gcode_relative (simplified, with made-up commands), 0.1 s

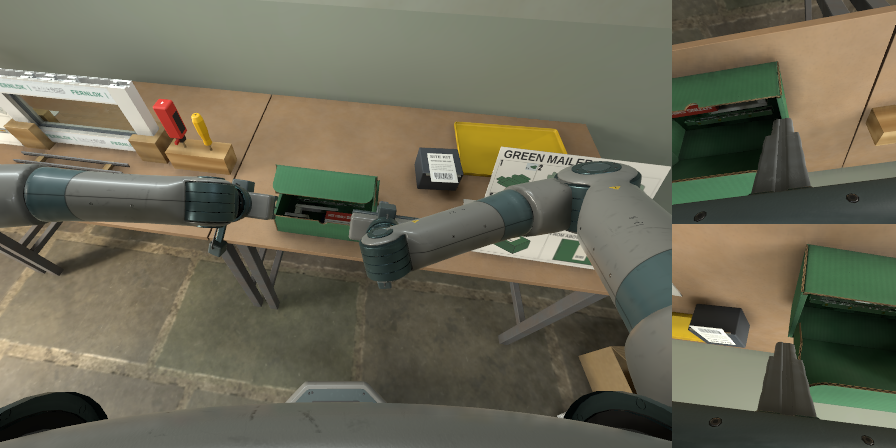R 558 -111 160, 79 -14 -59, 17 99 0, 0. L 576 170 150, 60 -11 -80, 17 99 0, 0. Base. Head 0 56. Camera 126 2 738, 56 0 -83, 0 -100 0

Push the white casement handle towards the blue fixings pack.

T1 G91 G1 X-5.1 Y1.2 Z-3.1 A-0.3 B-2.3 C0.1 S0.0
T2 G91 G1 X-0.2 Y-10.8 Z-2.5
